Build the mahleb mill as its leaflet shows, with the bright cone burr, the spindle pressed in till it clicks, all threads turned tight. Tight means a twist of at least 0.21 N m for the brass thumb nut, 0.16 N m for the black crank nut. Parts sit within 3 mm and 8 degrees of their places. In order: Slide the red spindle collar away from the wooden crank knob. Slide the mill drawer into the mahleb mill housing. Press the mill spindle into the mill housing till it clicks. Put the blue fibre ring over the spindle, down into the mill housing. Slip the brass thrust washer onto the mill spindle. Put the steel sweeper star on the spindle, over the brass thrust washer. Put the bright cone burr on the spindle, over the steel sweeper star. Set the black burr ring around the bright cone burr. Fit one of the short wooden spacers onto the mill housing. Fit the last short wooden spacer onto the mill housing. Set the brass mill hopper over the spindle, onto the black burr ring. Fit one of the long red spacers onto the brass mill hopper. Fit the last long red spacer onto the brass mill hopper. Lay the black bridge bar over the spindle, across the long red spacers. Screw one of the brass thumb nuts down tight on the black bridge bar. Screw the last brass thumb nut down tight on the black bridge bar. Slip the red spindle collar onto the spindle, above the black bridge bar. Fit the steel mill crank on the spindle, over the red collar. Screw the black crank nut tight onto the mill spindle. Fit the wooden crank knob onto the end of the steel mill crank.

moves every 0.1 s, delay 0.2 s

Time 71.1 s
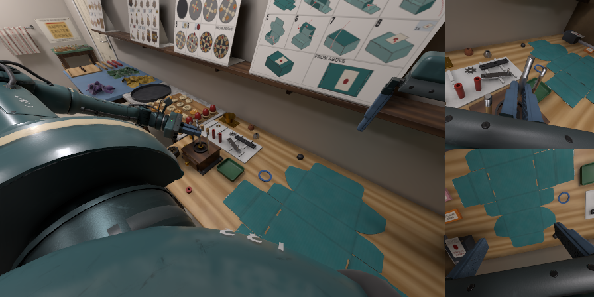C544 R578544300501600500427501569110e601501230 L475596370592538503503501400009e396527316 E544544

hold
L500503500
L500507500
L501509500
L501510499
L501513500
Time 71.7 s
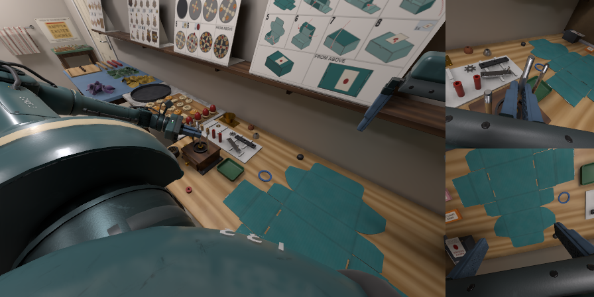C544 R578544300501600500427501569110e601501230 L475597370593538503503501400009e397528317 E544544

L501514499
L500515499
hold
hold
L500505499
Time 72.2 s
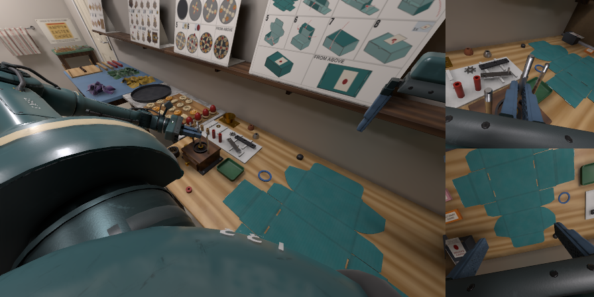C544 R578545300501600500427500569110e601501230 L475597371593536504503501400009e397529318 E544544

L500497499
L500496499
L501495499
hold
hold
